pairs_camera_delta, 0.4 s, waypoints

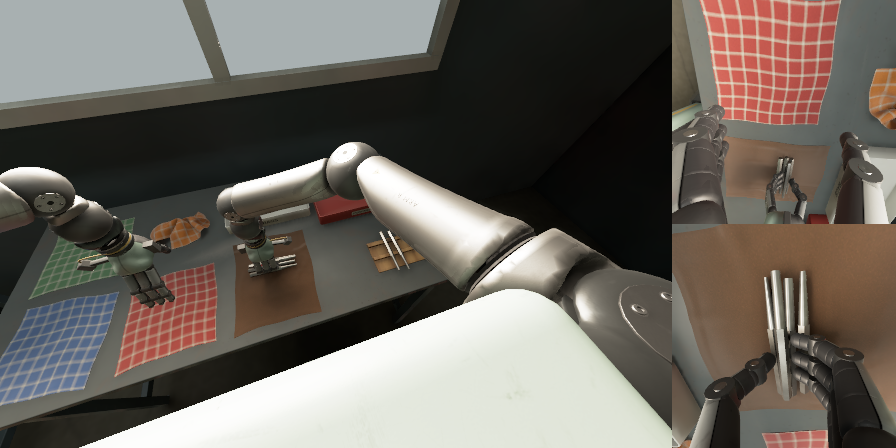R -230 126 762, -2 54 84, 27 82 -51, 18, tips 0 -19 145, 23 17 146, 0 17 146, -23 17 147. L -460 131 594, -1 58 81, -31 -77 55, 126, tips 0 76 145, 23 -74 147, 0 -74 147, -23 -74 147. Base. Head -18 54. Camera 1545, 0 -59 -81

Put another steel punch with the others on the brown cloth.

R: position x=+7 y=-21 z=-27 rotation rx=-0.5 ry=+0.6 rz=+0.7 grip=+1 thumb thumb_x=+0 thumb_y=+0 thumb_z=+0 index index_x=+0 index_y=+1 index_z=+0 middle middle_x=+0 middle_y=+0 middle_z=+0 ring ring_x=+0 ring_y=+1 ring_z=+0 | L: position x=+0 y=+0 z=+0 | base forward=+0 left=+0 turn_left=+0.0
